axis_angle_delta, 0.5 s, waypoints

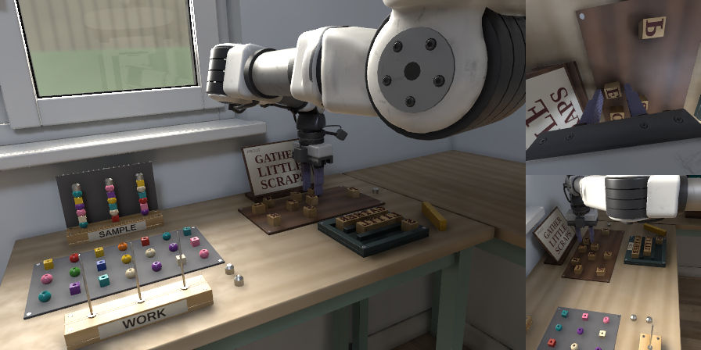R 697 -423 23, 0 1 -100, -96 28 0, 39. Base. Camera 129 339 336, 67 -69 -27, -72 -69 -6

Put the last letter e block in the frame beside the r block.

position: 0.0 0.0 1.2; gripper: 1.4
base: 0.0 0.0 0.0
